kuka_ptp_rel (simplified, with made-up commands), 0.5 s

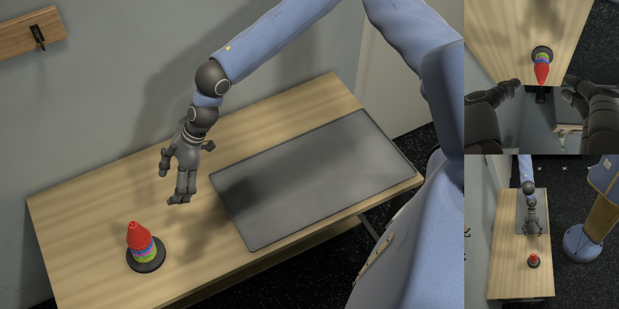R joints 89 41 -109 110 -42 -11 4, 763 -49 303, 25 43 -87, -86 50 0, 79, tips 0 -52 177, 15 50 178, -15 50 178. Torso joints 892. Base. Camera 55 487 1570, 39 -45 -80, -82 -57 -8

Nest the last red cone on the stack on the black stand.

END
